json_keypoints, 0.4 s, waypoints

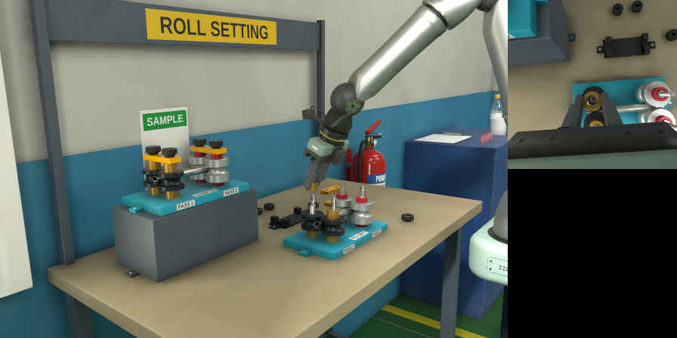R 238 -437 1011, 1 -43 -90, -100 -1 0, 28. Base. Camera 1135 193 1272, -72 -66 -20, -67 74 -3
{"arm": {"points": [237.5, -386.3, 1119.4, 262.4, -437.2, 1010.9, 214.0, -437.6, 1010.8]}, "base": [0.0, 0.0, 0.000]}

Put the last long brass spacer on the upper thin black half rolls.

{"arm": {"points": [236.8, -386.1, 1113.7, 247.8, -437.1, 1005.1, 227.0, -437.2, 1005.0]}, "base": [-0.1, 0.0, 0.000]}
